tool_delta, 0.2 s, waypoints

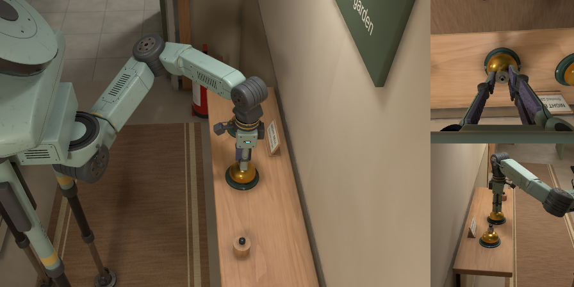R 88 973 831, 0 100 0, -1 0 100, 25. Camera 1049, 1 74 68, 100 -1 0

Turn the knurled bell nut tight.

R500501500500500500516
